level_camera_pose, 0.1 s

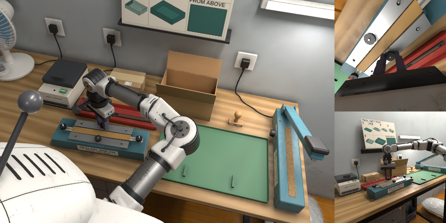R -208 862 708, 0 100 0, -74 0 67, 25. Base. Camera 945, 4 74 67, 100 -5 0
R448716427500600500426500567025 B500500500

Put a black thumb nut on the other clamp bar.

R448716427500600499469501595016
